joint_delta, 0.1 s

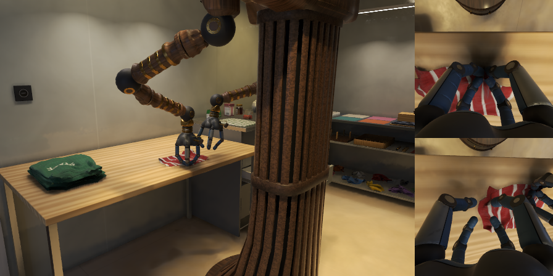R joints 59 66 -118 111 63 -63 14, 534 -168 873, 0 24 -97, 70 70 17, 52, tips 0 -35 179, 36 0 179, 0 36 179, -36 0 179. L joints 28 67 -122 103 58 -67 44, 505 30 815, 0 0 -100, -71 70 0, 10, tips 0 16 174, 13 1 172, 0 -14 172, -13 1 173. Torso joints 496. Base. Camera -684 1067 1319, 69 -69 -22, -71 -71 0

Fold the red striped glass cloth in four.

R475500503495485480526501t500500500i500500499m500501500r500500499 L526503500518498517490490t500479486i471499478m500530478r530499477 B500500500
